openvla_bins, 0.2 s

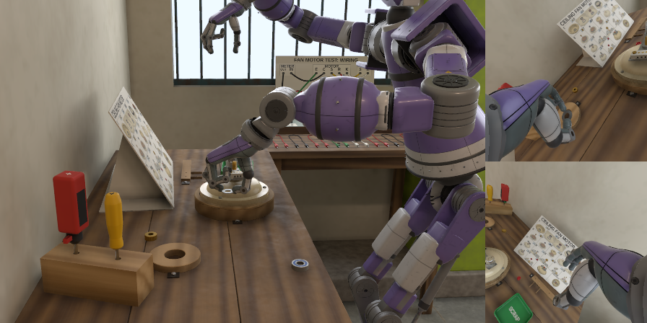R -59 -338 1509, -1 96 29, -94 8 -32, 62, tips 15 8 125, 24 86 126, 6 85 125, -10 40 66. L -32 67 1032, -4 95 30, 95 14 -29, 9, tips 17 -29 107, 18 -63 108, 6 -44 65, -10 -42 58. Base. Camera 509, 1 -96 -29

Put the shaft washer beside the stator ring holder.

128 128 128 128 128 128 165 128 128 128 128 128 128 128 128 128 128 128 128 128 160 113 128 136 130 0 128 128 128 128 128 128 128 128 128 128 128 128 128 128 128
